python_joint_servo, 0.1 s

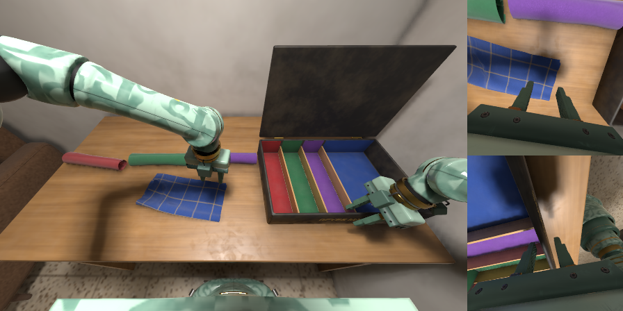R joints 107 95 -119 127 115 -74 -41, 324 -351 77, -1 33 -94, -100 0 1, 36. L joints 118 18 -121 111 118 -72 -82, 426 67 112, 1 1 -100, -15 -99 -2, 46. Torso joints 279. Base. Head 0 50. Camera 167 0 530, 64 0 -77, 0 -100 0
right.servo_j([1.876, 1.649, -2.084, 2.223, 2.001, -1.296, -0.710])
right.gripper.move(0.036)
left.servo_j([2.058, 0.315, -2.117, 1.933, 2.053, -1.262, -1.438])
left.gripper.move(0.046)
torso.move(0.279)
base.move(0.000, 0.000, 0.000)
head.move(-0.001, 0.872)

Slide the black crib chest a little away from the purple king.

right.servo_j([1.877, 1.649, -2.083, 2.223, 2.004, -1.299, -0.709])
right.gripper.move(0.030)
head.move(-0.004, 0.872)
